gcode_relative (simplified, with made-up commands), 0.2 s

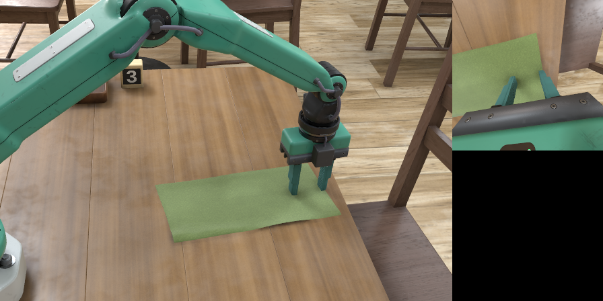R 567 166 14, 0 0 -100, 99 13 1, 47. Camera 263 -632 721, 14 78 -61, 99 -14 5

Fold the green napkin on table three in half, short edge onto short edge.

G91 G1 X-0.2 Y0.6 Z1.1 A0.0 B0.0 C0.0 S46.6
